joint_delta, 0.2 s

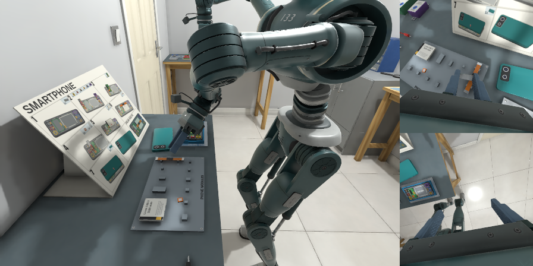R joints -22 124 31 121 120 -78 44, 359 -289 1130, 0 0 -100, 0 -100 0, 110. L joints 91 29 -123 118 -137 91 113, 447 187 917, 54 40 -74, 29 -91 -29, 29. Torso joints 453. Base. Camera 347 716 1280, 3 -86 -50, -100 -3 0

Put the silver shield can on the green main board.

R497499499501496503501500 L527498492515522400319496 T504 B500500500
